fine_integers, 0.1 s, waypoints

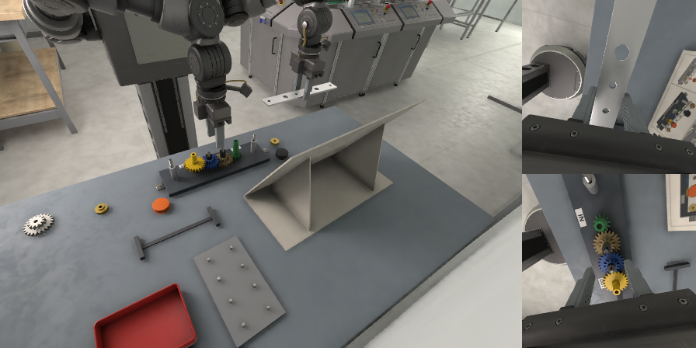R 480 -6 964, 0 0 -100, 100 -1 0, 47. L 427 327 997, 0 0 -100, 100 0 0, 39. Base. Camera 1010 -214 1401, -57 40 -71, 52 85 6
47995,-554,96370,22271,22116,-50,4719,42731,32717,99735,22239,22178,43,3929,0,0,0

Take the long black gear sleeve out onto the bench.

48014,235,95954,22261,22138,-105,4019,42741,32706,99790,22245,22194,50,2887,68,0,8
